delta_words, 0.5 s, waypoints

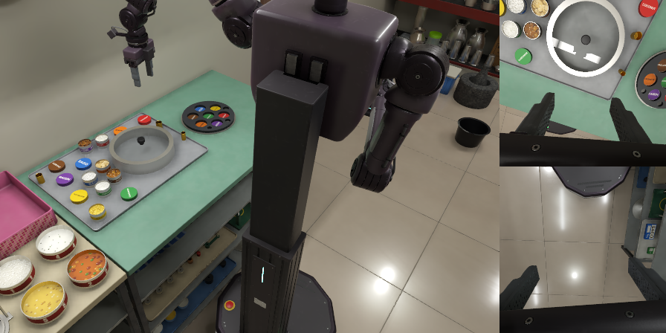R 425 807 1097, 0 100 0, -86 0 51, 110. L -340 680 1195, 0 100 0, 36 0 93, 68. Base. Camera 1851, 2 67 74, 100 -3 0

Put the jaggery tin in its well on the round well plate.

R right 0 tipaway 0 L left 136 up 25 near 133 cw 32 B500500500
